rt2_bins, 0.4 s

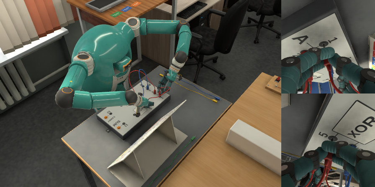R 416 -134 75, 0 61 -79, -93 -28 -22, 0, tips 0 -9 144, 12 -1 143, -12 11 146. L 431 -3 77, -19 -59 -79, 79 -57 23, 0, tips 0 9 145, 12 1 143, -12 -12 147. Base. Camera 951 -895 1109, -43 56 -71, 82 56 -5

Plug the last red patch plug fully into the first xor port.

0 128 128 125 128 128 128 255 128 129 127 128 128 128 128 127 128 129 128 124 128 128 128 255 128 126 127 128 131 127 128 130 126 128 128 128
